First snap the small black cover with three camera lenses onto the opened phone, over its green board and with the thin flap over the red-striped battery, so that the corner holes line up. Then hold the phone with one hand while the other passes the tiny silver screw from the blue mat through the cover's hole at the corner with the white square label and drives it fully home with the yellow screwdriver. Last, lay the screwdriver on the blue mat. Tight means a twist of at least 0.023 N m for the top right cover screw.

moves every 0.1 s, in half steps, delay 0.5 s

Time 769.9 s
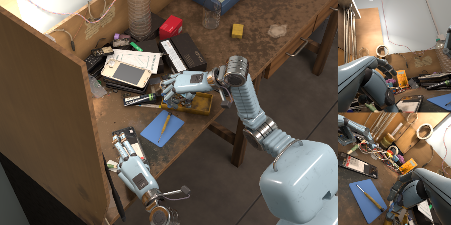C552 R507822509502600508402500520022t514563629i525602627m506602627r488630622l473633606e573843496 L471833470493564576561564452108t514471626i525345628m506345627r491437572l479439562e491860347

L496500510
L496498507
hold
hold
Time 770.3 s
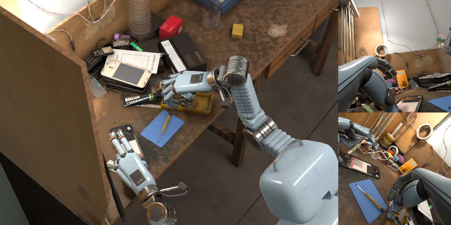C552 R507822509502600508402500520022t514563629i525602627m506602627r488630622l473633606e573843496 L469833473493564576561564452108t514471626i525345628m506345627r491437572l479439562e491860350

hold
L499500501
L497500506
L494500508
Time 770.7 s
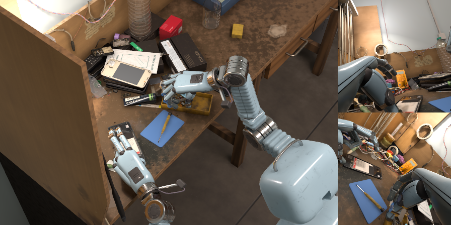C552 R507822509502600508402500520022t514563629i525602627m506602627r488630622l473633606e573843496 L468833474493564576561564452108t514471626i525345628m506345627r491437572l479439562e490860352

L493500510e496492507
L493500513
L491498514
L491498514
L493500513
L493500513
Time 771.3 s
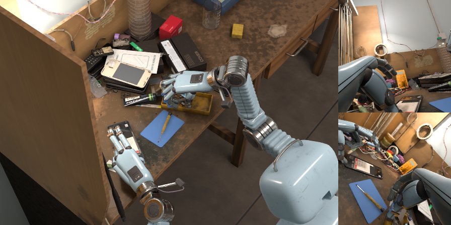C552 R507822509502600508402500520022t514563629i525602627m506602627r488630622l473633606e573843496 L467833476493564576561564452108t514471626i525345628m506345627r491437572l479439562e490860354

L493498513
L493500513
L493500513
L493498510
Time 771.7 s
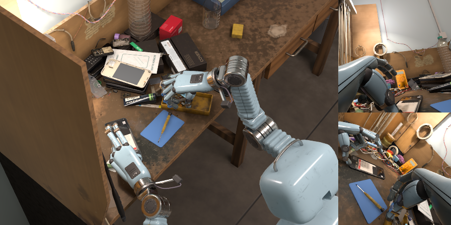C552 R507822509502600508402500520022t514563629i525602627m506602627r488630622l473633606e573843496 L465833479493564576561564452108t514471626i525345628m506345627r491437572l479439562e489859356

L497498506
L499500501
hold
hold
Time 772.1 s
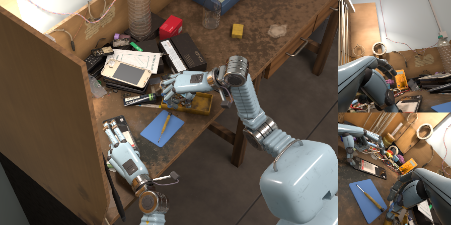C552 R507822509502600508402500520022t514563629i525602627m506602627r488630622l473633606e573843496 L463833481493564576561564452108t514471626i525345628m506345627r491437572l479439562e489859359

hold
R507494502501500507500t502498498i499515500m500514500r500488500l500488500 L503496497
R514486500501500516500t502486499i499527500m500520501r500499500l499500500e518516507 L504494493
R524476502501502524500t502474498i499530502m500536499r500513500l500514500e535522513 L509488489
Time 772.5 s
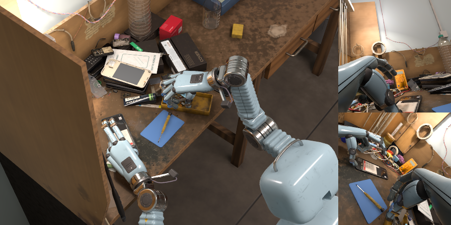C552 R507822509502600508402500520022t514563629i525602627m506602627r488630622l473633606e573843496 L462833483493564576561564452108t514471626i525345628m506345627r491437572l479439562e489859360

R531470503502502531500t501473501i500532500m500532502r500527501l499531496e549528516 L513482485
R534468503502500537500t501474499i500528499m500530499r500522499e560532519 L513468479
R534470503501500535500t501486500m500519499l500510497e565534518 L512460475
R534468503501502535500t500487498i500510499m500511498r500508499l501498502e549536505 L510456465
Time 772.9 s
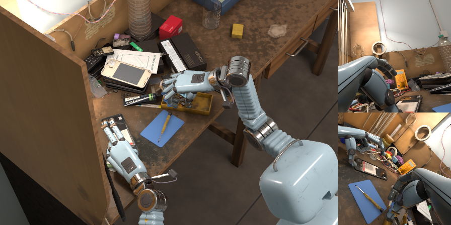C552 R508821510498600509402496520031t514562628i525609628m506609628r489624622l473626606e574843496 L462833483493564576561564453108t514471626i525345628m506345627r491437572l479439562e489859360

R531468503502502534500r500506500l501499500 L509452449
R523478500501500527500i500502500 L507458438
R516486502500500517500t500497499l500502499 L505458434
R508492500500500508500t500499499 L505460434
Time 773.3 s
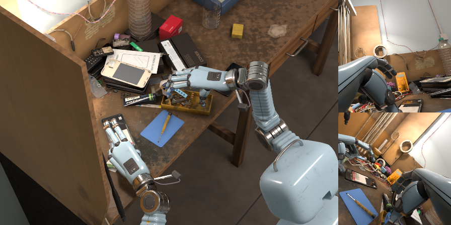C552 R513815510474596511406472520101t516531628i525649628m506648629r488649623l471656603e584849500 L465828479493564576561564453108t514471626i525345628m506345627r491437572l479439562e488857358

R503498500t500501500 L508462436e505448431
Rt500501500 L507470449
L503478466
R500500500 L502490484
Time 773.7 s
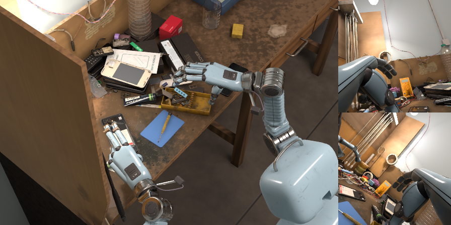C552 R518808511453587512415451520108t516522627i525655627m506655627r488656622l472655603e592857499 L466819467492564577561564453108t514471626i525345628m506345627r491437572l479439562e486849349

hold
hold
hold
hold
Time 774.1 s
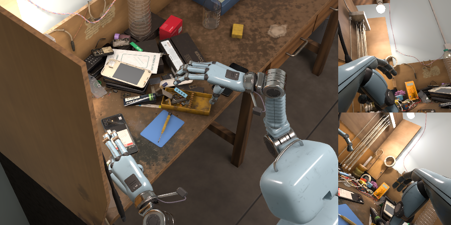C552 R519808511451586512416449520108t516523626i525655627m506655627r488656622l472656603e593859498 L468811455492564577561564453108t514471626i525345628m506345627r491437572l479439562e487840334

hold
R501498499
hold
hold
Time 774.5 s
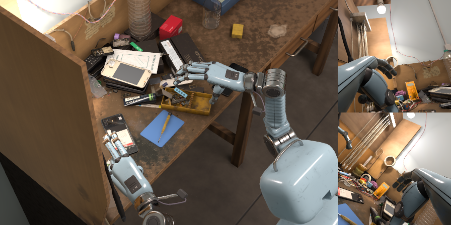C552 R519808511451586512416450520108t516523626i525655627m506655627r488656622l472656603e593859498 L468810454493564576561564452108t514471626i525345628m506345627r491437572l479439562e487838332

hold
hold
hold
hold
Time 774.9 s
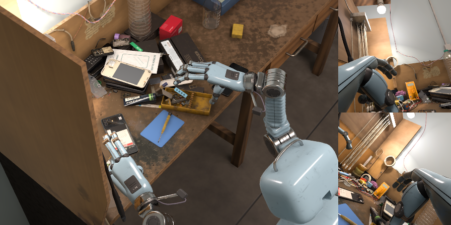C552 R519808511451586512416450520108t516523626i525655627m506655627r488656622l472656603e593859498 L468810454493564576561564452108t514471626i525345628m506345627r491437572l479439562e487838332

done
